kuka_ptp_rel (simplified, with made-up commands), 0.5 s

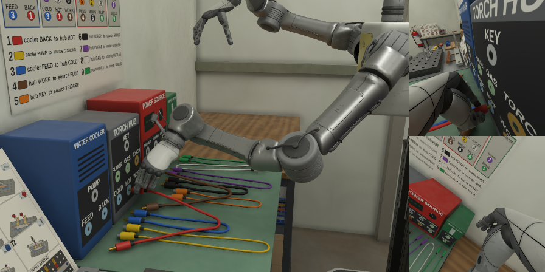R joints 95 42 -50 89 -113 100 -120, 635 -32 452, 0 0 -100, 100 0 0, 104, tips 9 -10 133, 25 112 135, 7 113 135, -11 113 131. L joints 34 37 -30 82 4 -92 125, 745 440 69, 46 -3 -89, 0 -100 3, 3, tips 16 -38 134, 17 -65 136, 7 -49 67, -11 -47 60. Torso joints 740. Base. Camera 339 1410 507, 21 -94 -27, -97 -22 0

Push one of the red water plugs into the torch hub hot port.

R: PTP_REL {A1 -0.06, A2 -0.13, A3 -0.08, A4 -0.37, A5 -0.09, A6 -0.17, A7 -0.24}
L: PTP_REL {A1 2.28, A2 -0.96, A3 -0.51, A4 -4.48, A5 0.26, A6 2.04, A7 -0.49}
L: GRIP(0.0)
L: SET_thumb({thumb_x 2.6, thumb_y -13.7, thumb_z -9.7})
L: SET_index({index_x 3.7, index_y 13.0, index_z -10.9})
SET_base({forward -0.2, left 0.0, turn_left 0.04})
